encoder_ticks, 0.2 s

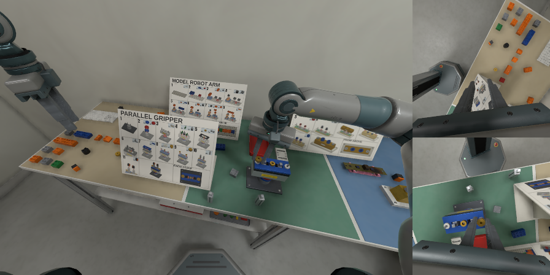R joints 85 47 -81 129 -90 96 -68, 468 -202 156, 0 0 -100, 50 86 0, 24. L joints 116 70 -96 110 -75 104 -24, 501 439 306, 0 0 -100, 91 42 0, 37. Torso joints 731. Base. Head 0 46. Camera 136 1 615, 69 0 -72, 0 -100 0
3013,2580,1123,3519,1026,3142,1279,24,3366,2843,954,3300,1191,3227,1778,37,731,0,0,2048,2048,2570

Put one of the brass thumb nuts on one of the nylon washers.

3017,2578,1117,3520,1024,3140,1715,18,3367,2843,954,3299,1192,3228,1778,37,730,0,0,2048,2048,2570
